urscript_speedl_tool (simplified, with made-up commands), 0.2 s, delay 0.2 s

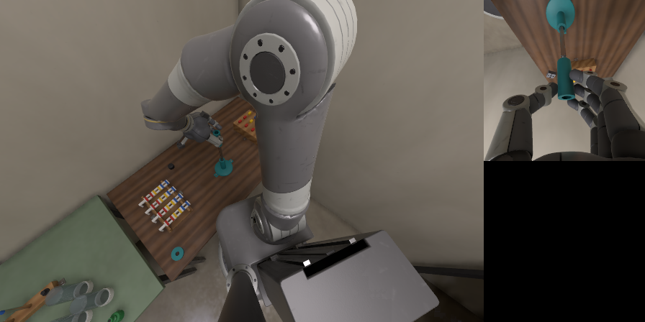R -112 549 452, 41 82 40, -60 -8 79, 26, tips 0 -23 175, 30 18 177, 0 27 179, -30 18 177. Base. Camera 869, 0 86 50, 100 0 0

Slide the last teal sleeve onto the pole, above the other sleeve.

speedl(in_tool([0.027, -0.005, 0.039, 0.00, 0.00, 0.00]), a=5)
rq_move(236)
set_thumb([0.000, 0.000, 0.000])
set_index([0.000, 0.000, 0.000])
set_middle([0.000, 0.000, 0.000])
set_ring([0.000, 0.000, 0.000])
set_base([0.000, 0.000, 0.00])
